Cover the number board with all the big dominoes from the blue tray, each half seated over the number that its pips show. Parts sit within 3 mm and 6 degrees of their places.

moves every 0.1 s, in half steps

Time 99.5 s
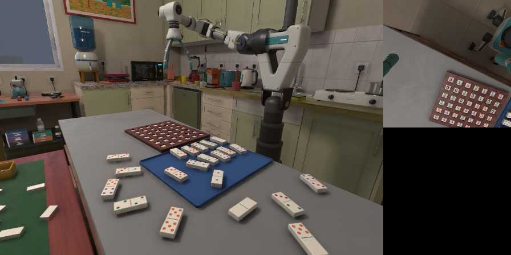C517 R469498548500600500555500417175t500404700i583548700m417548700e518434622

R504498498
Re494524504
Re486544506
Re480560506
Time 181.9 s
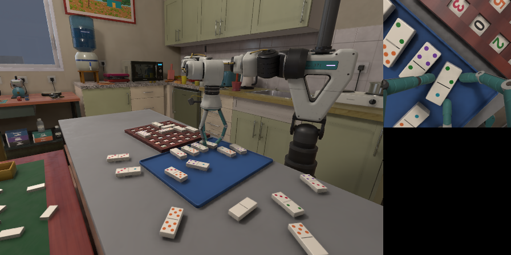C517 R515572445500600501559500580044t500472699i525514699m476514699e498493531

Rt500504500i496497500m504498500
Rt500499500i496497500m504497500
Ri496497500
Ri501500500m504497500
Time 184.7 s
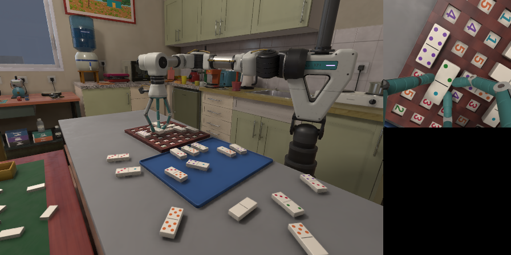C517 R459565467500600500572500569026t500471699i513508698m488508698e505487544

hold
R504496500
R504498500
R504506500
R506516498500502500500
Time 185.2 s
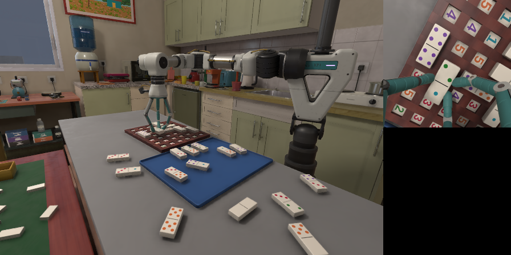C517 R459565467500600500572500569026t500471699i513508698m488508698e505487544

R506524498
R504524498
R504520500
R502514500
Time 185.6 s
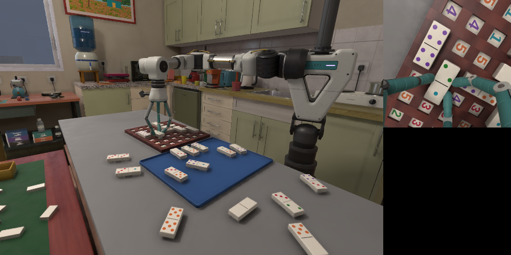C517 R459569467500600500573500569026t500471699i513508698m488508698e505488544

hold
hold
Rt500518495i500489499
hold
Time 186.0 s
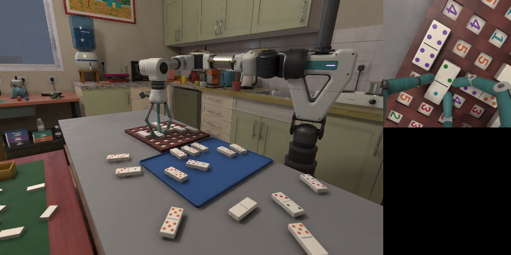C517 R459570467500600500573500569026t500471699i513508698m488508698e505488544

hold
Rt500509498i500495499m501494499
R502496502t500500501i500500499m500499500
Rt500499500i501500500m499500500
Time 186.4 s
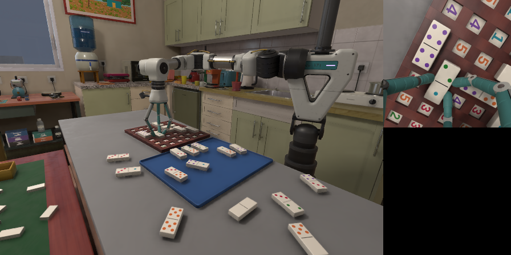C517 R459570467500600500573500569027t500470699i513508698m488508698e505488544

R502494500t500499500i502500500m498501500
R502490500t500499499i503501500
R504480498t500498500i504501500m497501500
R506464496500498500500t500496500i511505501m490504500
